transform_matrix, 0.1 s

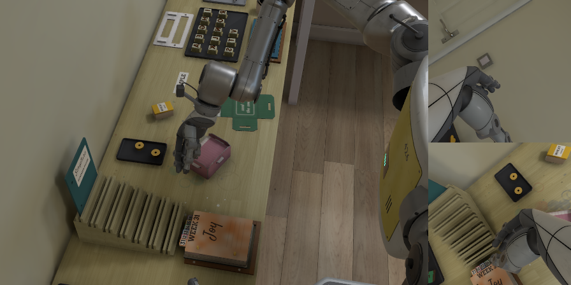R 562 -129 132, -4 85 -53, 46 -45 -76, 12, tips 16 37 134, 26 65 135, 7 65 135, -11 43 72. L 486 331 371, 79 -60 12, -61 -79 -2, 104, tips 9 10 133, 25 -112 135, 6 -113 135, -11 -113 131. Base. Camera 360 665 1176, 10 -64 -76, -98 -17 1
right matrix: 0.884 0.465 -0.041 0.562 0.278 -0.453 0.847 -0.129 0.375 -0.761 -0.530 0.132; gripper: 0.012; thumb: 0.016 0.037 0.134; index: 0.026 0.065 0.135; middle: 0.007 0.065 0.135; ring: -0.011 0.043 0.072
left matrix: -0.107 -0.607 0.788 0.486 0.062 -0.795 -0.604 0.331 0.992 -0.016 0.123 0.371; gripper: 0.104; thumb: 0.009 0.010 0.133; index: 0.025 -0.112 0.135; middle: 0.006 -0.113 0.135; ring: -0.011 -0.113 0.131
base: 0.000 0.000 0.000

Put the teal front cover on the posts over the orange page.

right matrix: 0.801 0.599 0.024 0.597 0.282 -0.412 0.866 -0.129 0.528 -0.687 -0.499 0.146; thumb: 0.016 0.038 0.134; middle: 0.007 0.064 0.135
left matrix: -0.109 -0.606 0.788 0.486 0.062 -0.795 -0.604 0.331 0.992 -0.017 0.124 0.371
